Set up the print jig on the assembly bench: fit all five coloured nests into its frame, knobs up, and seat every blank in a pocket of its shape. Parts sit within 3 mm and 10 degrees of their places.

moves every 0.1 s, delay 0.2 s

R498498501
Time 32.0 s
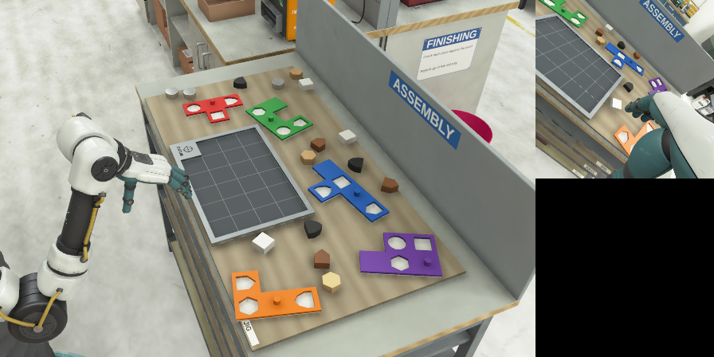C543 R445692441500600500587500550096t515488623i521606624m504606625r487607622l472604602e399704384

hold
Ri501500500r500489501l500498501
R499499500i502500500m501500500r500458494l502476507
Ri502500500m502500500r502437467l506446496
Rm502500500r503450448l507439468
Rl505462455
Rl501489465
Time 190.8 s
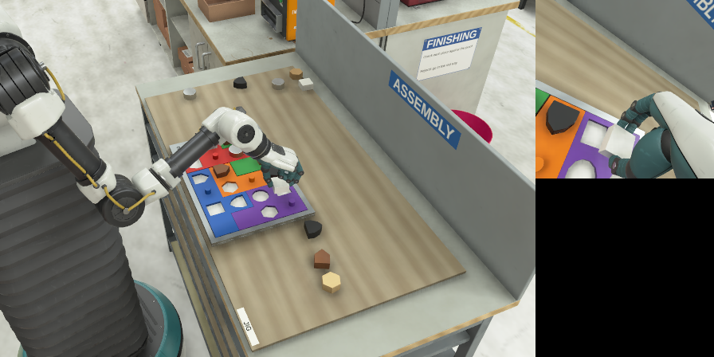C543 R510736501500600500596500527035t514521624i523571625m507571625r490543556l478541551e419712460

R499512503
R499506500
hold
R498499500
hold
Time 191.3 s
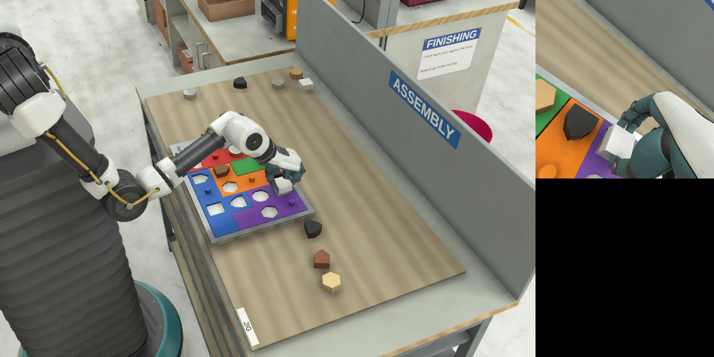C543 R511742506499600501592500539035t514521624i523571625m507571625r490543556l478541551e419711462

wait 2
R499499501500501499500
R499500501500502499500
R498501501500502500500
R498502500
R499503500t502513498i500494499m499493498
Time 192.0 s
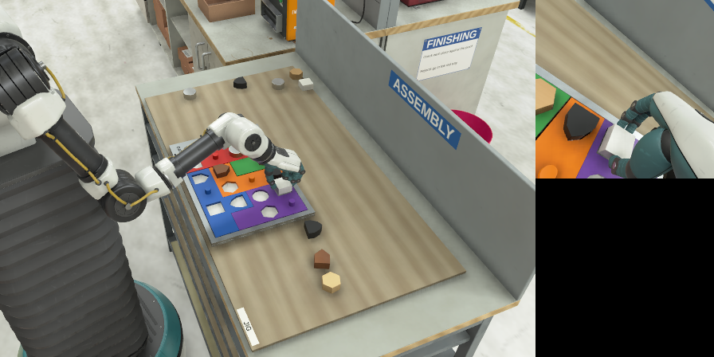C543 R511743506500600501593500537035t514521624i523571625m507571625r490543556l478541551e418712462

R499504500
R499503501
hold
R499499501
hold
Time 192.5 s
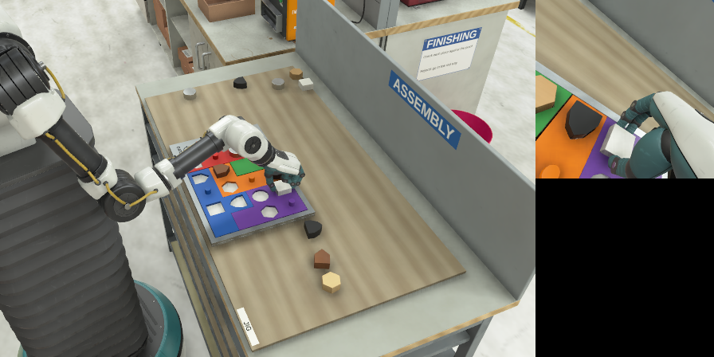C543 R511745506500600501593500536035t515521625i524571626m506571625r490543556l478541551e418712463

hold
Rt501507499i500497499m500497499
Rt500501500i500500501m500499500
Rt500498500i500502500m500502500
Rt500496500i500504500m500504500
Rt500496500i500504500m500504500
Rr500500501l500500501
Rt500499500i500502500r500500503l500499503
Rr500499503l501497504
R499496500t501501500r500498507l501498505
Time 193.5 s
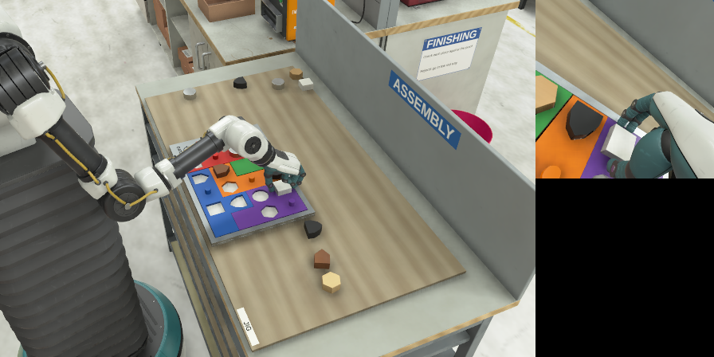C543 R511745506500600501593500536044t514517625i524576626m506576625r490542556l478541551e418712463

R499493500l500499503
R500487499i500499500r500500504l500500502
R500480497r500500502l500500502
R503478489500502500500t500497500i500502500m500503500r500500502
R507481478500504500500l501500502
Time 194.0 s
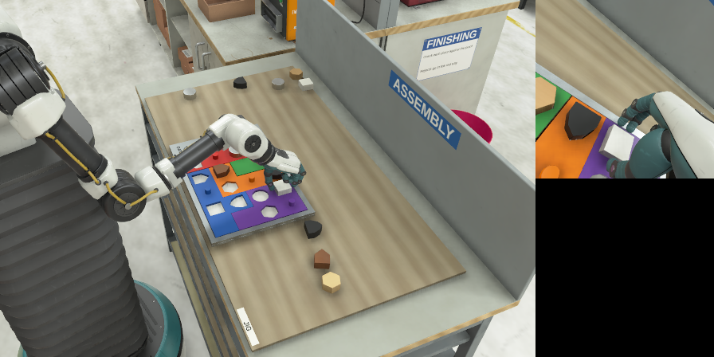C543 R511743506500600501593500536044t515517625i524577626m506576625r490540564l478539557e418712463

R512488463500505500500
R516494451500506500500
R519497442500508500500l500500501
R521498439500509500500
R521498438500509500500
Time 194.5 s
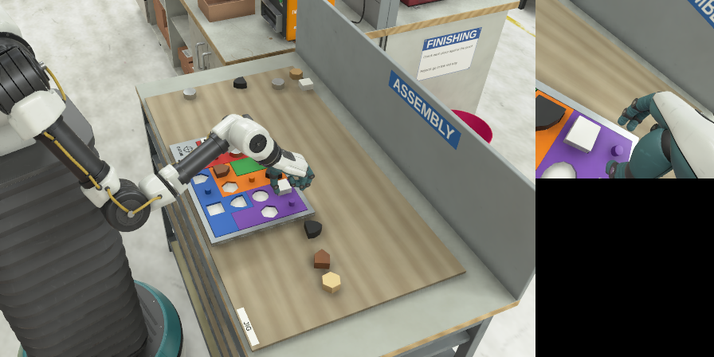C543 R516737492500600501595500530049t515515625i524578626m506579626r490541566l479539559e424709450

R521498438499509500500
R520498439499508500500
R521498438499509499500
R521499439500509499500
R520503442500508500500
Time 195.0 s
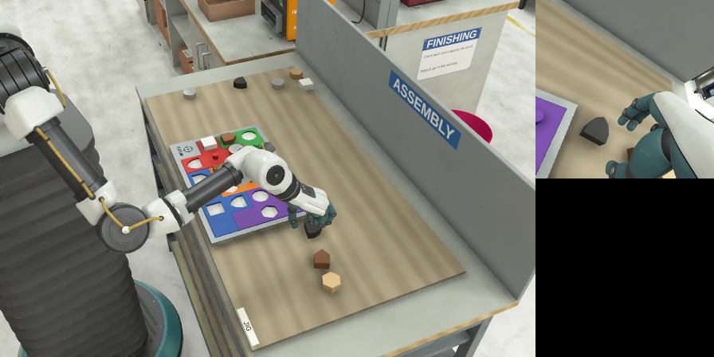C543 R527737462499600500599501516050t515514625i524578626m506579626r490540566l479539560e429697425

R517507450500507500500
R512511462499505500500
R507512476499504499500
R503510489
R501505497
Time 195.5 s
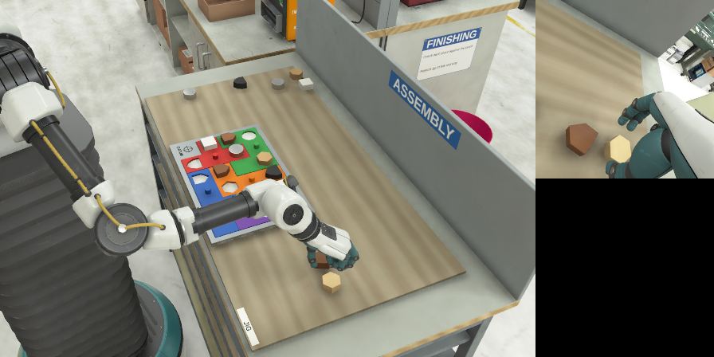C543 R536740435499600501600501503050t515514625i524578626m506579626r490540566l479539560e433687415

hold
hold
hold
R499501501
R499503501
R499507501
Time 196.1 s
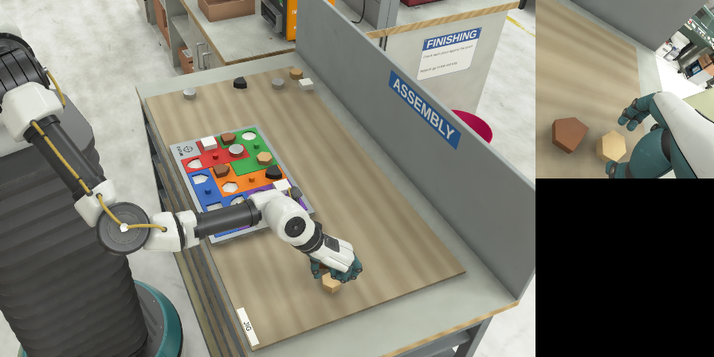C543 R538743432500600500600500501050t515514625i524578626m506579626r490540566l479539560e433688417

R499510500t500505500i500494500m500495500
R499509501
R499506501t500505500i500494500m500495500
Rt500505500i500493500m500495500
Rt500505500i500493500m500495500
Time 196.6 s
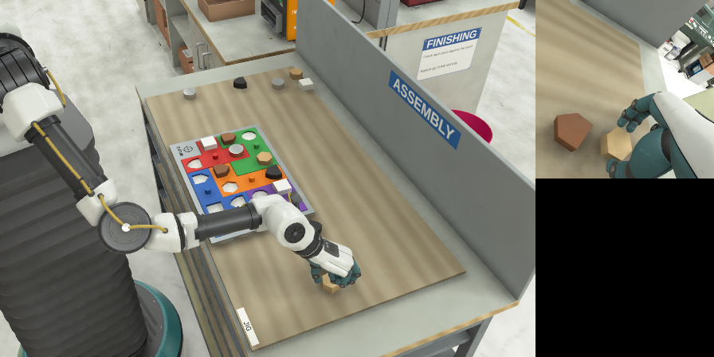C543 R538747431500600500600500501042t515518625i524574626m506575626r490540566l479539560e433690419

Rt500500499i500499500m500494500
Rt500505499i499497499m500498499
Rt501511498i499495498m500497498r500500498l500501498
Rt501517497i499492498m500496498r500500497l501500497
Rm500495498l501500497
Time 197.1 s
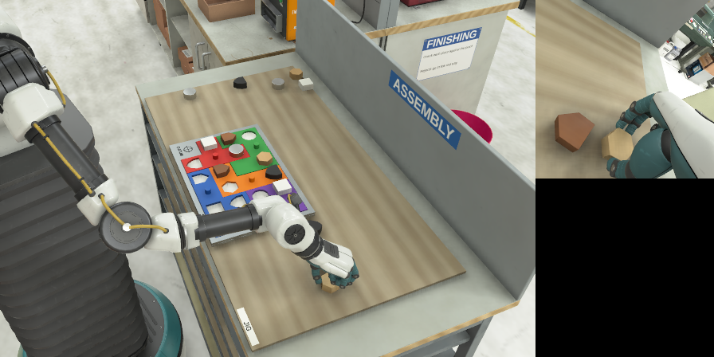C543 R538748432500600500600500501037t515518624i524570626m506570626r490540566l479539560e433690420

Rr500500497l501501497
Rm500494498r500500497l501500498
Rl500500498
Rr500500497l500500498
R499496500
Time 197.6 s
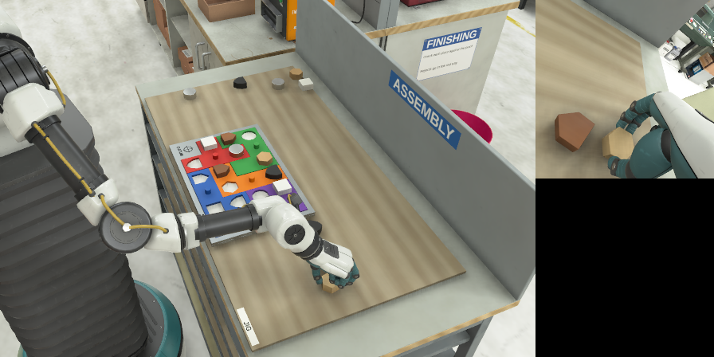C543 R538748432500600500600500501035t515520624i524570626m506571625r490540562l479540555e433691420

R499493500r500501497l500501498
R498485501
R498477502
R495472507500502500500t502515497r499501498l500501499
R490473514500505500500
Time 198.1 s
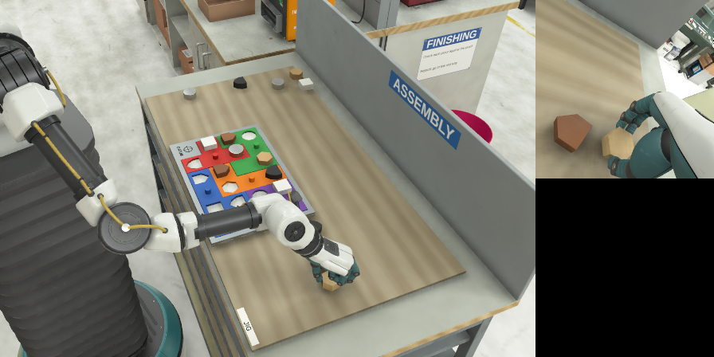C543 R538745432500600500600500501035t515520624i524570626m506571625r490541558l479541552e433690418

R482479526500509501500
R474488538500513501500
R469494548500516500500
R465497554500519500500
R464498556500520500500
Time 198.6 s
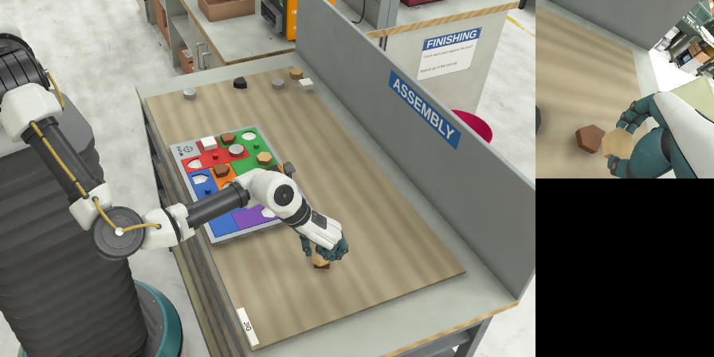C543 R530735443500600500599500487035t515520624i524570626m506571625r490542556l478541551e431689415

R464499557500520500500
R464499557500519501500
R465499555500519501500
R468502549499517501500
R473506540499514500500
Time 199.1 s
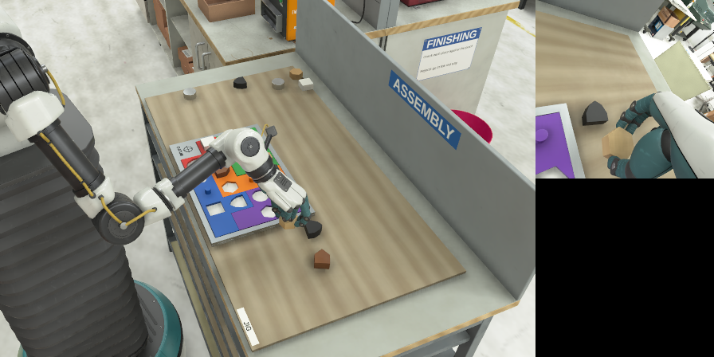C543 R513735470500600500589500455035t515520624i524570626m506571625r490542556l478541551e422708442

R481510528500509500500
R489514516500505500500
R495515506
R498512502
R499505501
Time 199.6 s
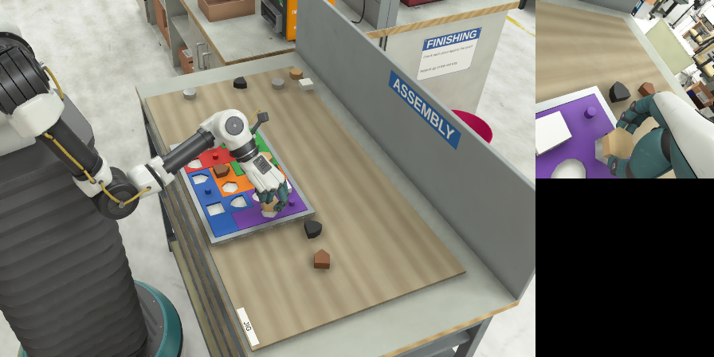C543 R503740485500600500580499440035t515520624i524570626m506571625r490542556l478541551e413714466

R499501501
hold
hold
R499499500501501500500
R499500500501503500500
R499500500501503499500
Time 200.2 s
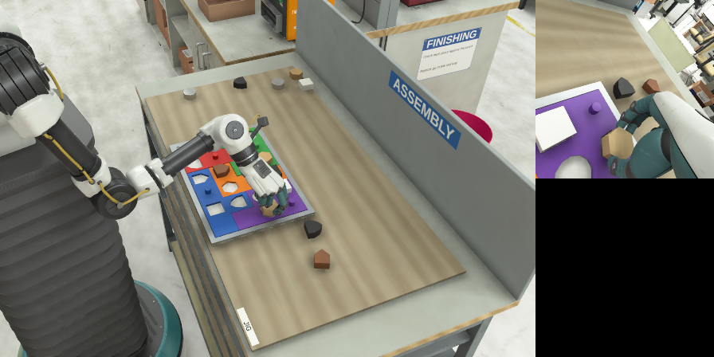C543 R503743485500600500580500440035t515520624i524570626m506571625r490542556l478541551e412714466

R500500501501503499500
hold
R499500501
R499502500
R499504500
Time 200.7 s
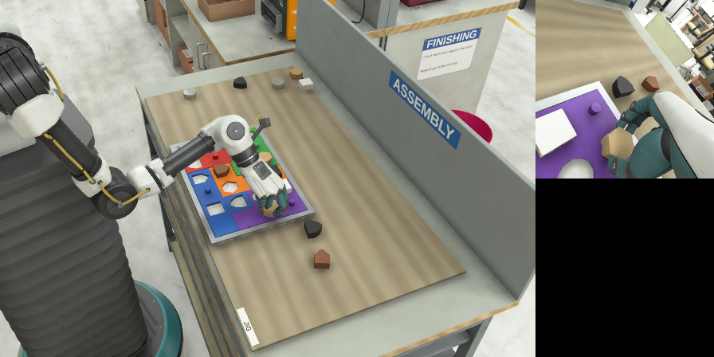C543 R503744485501600501577500436035t515520624i524570626m506571625r490542556l478541551e412714466

R499504501
R499502501
R499500501
hold
hold
Rt501507499i500496499m500497499r500501500
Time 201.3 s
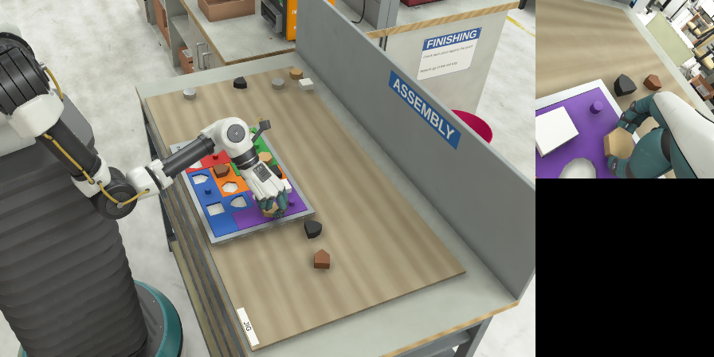C543 R503745485501600501577500436035t515520624i524570626m506571625r490542556l478541551e412714466

Rt500500501i500499500m500499500r500500499
Rt500498500i500502500m500502500r500499500
Rt500496500i500504500m500504500r500499500
Ri500504500m500504500
Rr500501500
Rt500500499i500502500
Rt500501500
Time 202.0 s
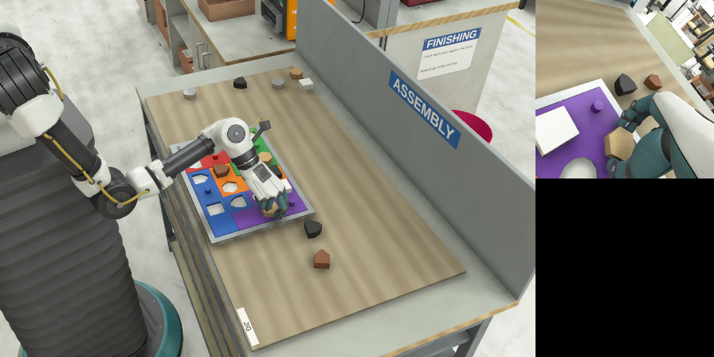C543 R503746486501600501577500436043t515516625i524573626m507575625r490541556l478541551e412714466

R499497500
R499494500
R500488500500501500500i500502500r500499502l500499501
R501481500500502500500m500501500r500500504l500499504
R506478497500505500500t500497500i500505500m500505500r500499503l500499503
R513480492499511500500r500499506l501498503
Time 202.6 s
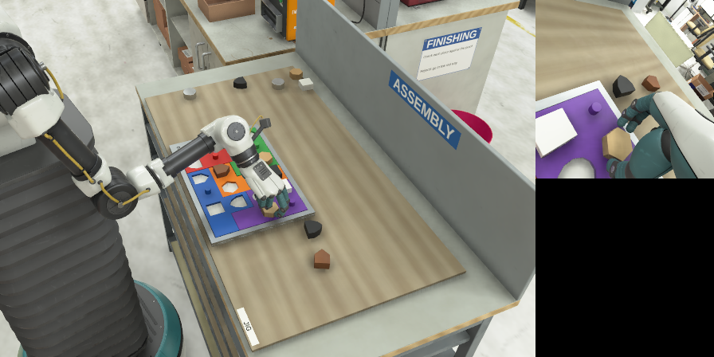C543 R503743485501600501577500436044t515517624i524576626m507576625r490541558l478541552e413714467

R522486487499518500500t500497500l501499504
R531492482499525500500r500500504l501499504
R537498479500529501500r500500502l500500503
R539503479500531501500r500500502
R533507481500527500500
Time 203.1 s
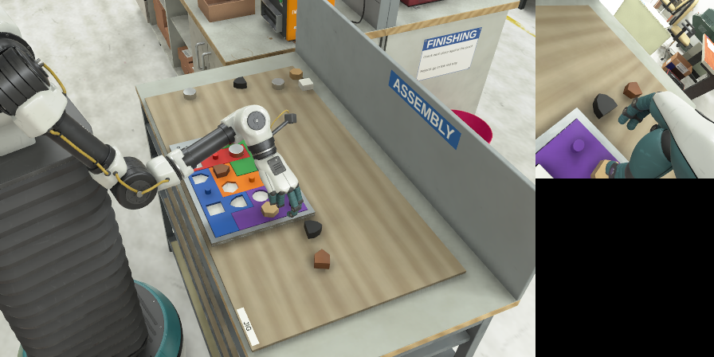C543 R513737479501600500556500417052t515514625i524580626m507580625r490540565l479539558e424708469

R524511486499520500500
R514511490499513500500
R506508495500507500500
R500504498
hold
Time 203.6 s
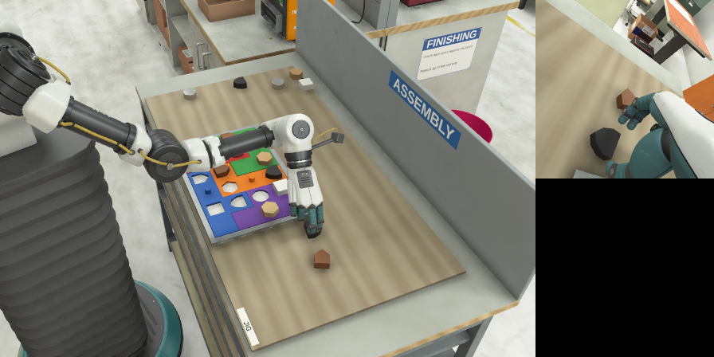C543 R527742472500600500522500402052t515513625i524581626m507580625r490540566l478539559e442693475

hold
hold
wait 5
R499500500
R499503500
R499507500
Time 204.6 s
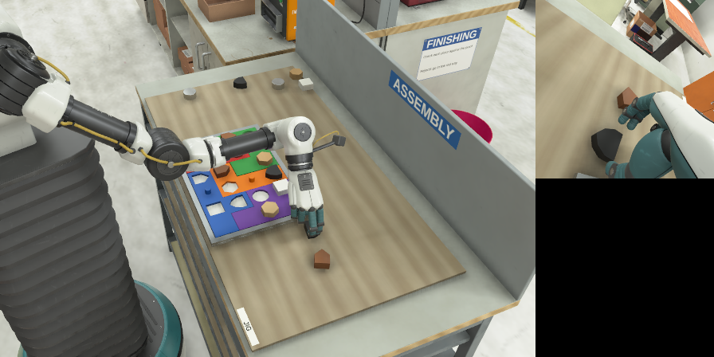C543 R527743472500600500521500402052t515513625i524581626m507580625r490540566l478539559e443693476

R498509500t500505500i499495500m500495500
R498508500
R498505500t500505500i500495500m500495500
R499502500t500504500i500495500m500495500
Rt500504500i500494500m500495500
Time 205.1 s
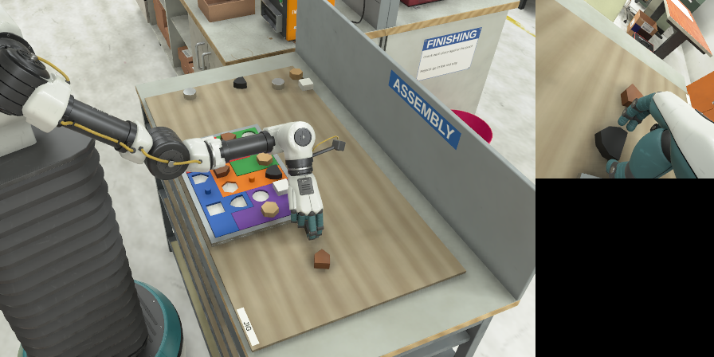C543 R527747472500600500521500402045t515517625i524577626m507577625r490540566l478539559e443692476

Rt500499500i500494500m500499500
Rt500505499i500498499m500499499
Rt501511498i499497499m500497499r500500497l501501498
Rt501516497i499495499m500494499
Rt501514498i499494499r500500497l501501497
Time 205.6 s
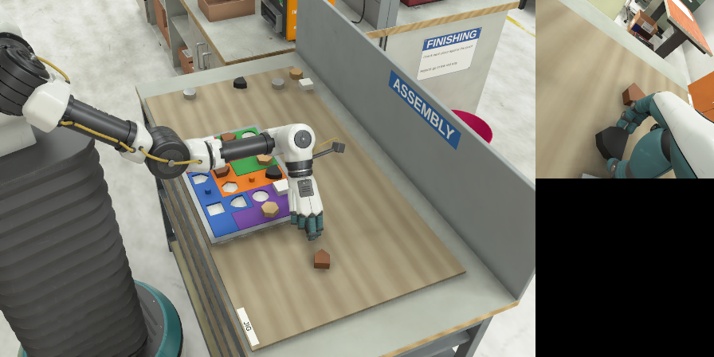C543 R527748471500600500521500402040t515518625i524572626m507573625r490540566l478539559e443692476

Ri499492498m499493498r500500497
Rr500500497l500500498
Rt501514497r500500497l500500498
hold
R498496501i500493499r500501497l500501498
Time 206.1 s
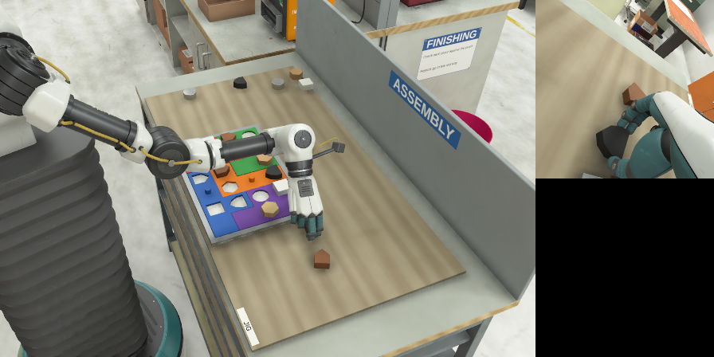C543 R527748472500600500521500402038t515520624i523572625m506573625r490540561l479540556e443692476

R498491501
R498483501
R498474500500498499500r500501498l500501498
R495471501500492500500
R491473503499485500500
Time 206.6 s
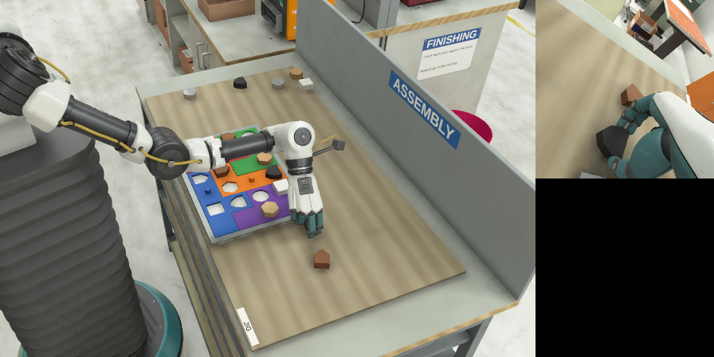C543 R527745472500600500521500402038t515520624i524573625m506573625r490541558l478541553e443692476

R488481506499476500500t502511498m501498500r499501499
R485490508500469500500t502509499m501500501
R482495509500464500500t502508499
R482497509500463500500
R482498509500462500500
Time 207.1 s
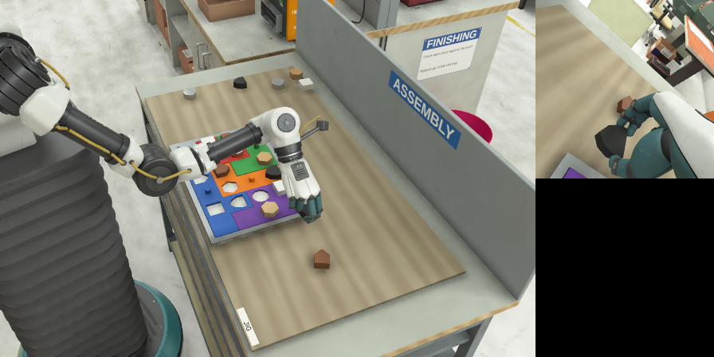C543 R523735474500600500550500413035t514522624i525573626m506569624r490542556l478542551e435701469

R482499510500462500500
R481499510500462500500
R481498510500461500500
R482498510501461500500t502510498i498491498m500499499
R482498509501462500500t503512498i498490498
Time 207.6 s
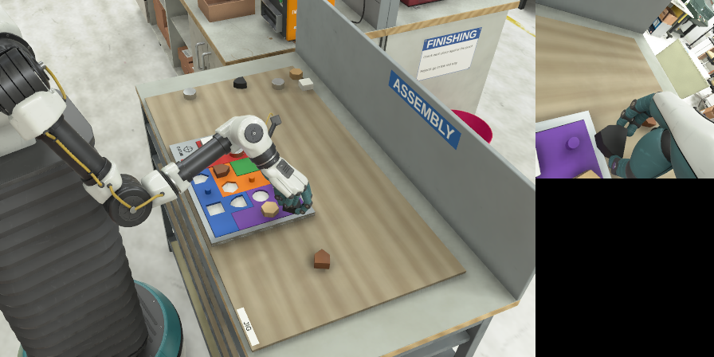C543 R515735478500600499592500461035t514521624i525573626m506569625r490542556l478542551e422710455

R482498509500462500500t503513497m500498499
R482498510500462500500
R482499510500462500500
R482499510500462501500i498489498
R483499509500462501500
